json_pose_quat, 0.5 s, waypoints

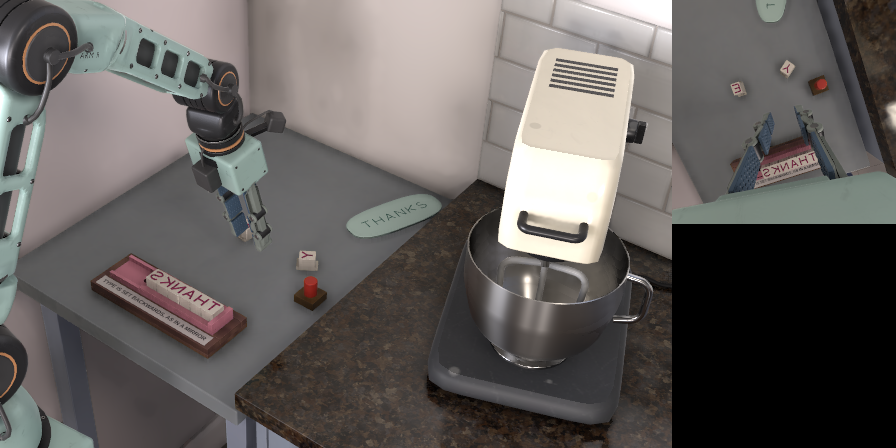R 514 -55 962, 24 -6 -97, -24 -97 1, 39. Base. Camera -486 -730 1903, 70 37 -61, 49 -87 3
{"arm": {"position": [0.514, -0.055, 0.962], "rotation": [0.018, 0.985, -0.119, 0.121], "gripper": 0.039}, "base": [0.000, 0.000, 0.000]}

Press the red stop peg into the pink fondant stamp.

{"arm": {"position": [0.531, -0.093, 0.960], "rotation": [0.032, 0.902, -0.425, 0.064]}, "base": [0.000, -0.001, 0.000]}
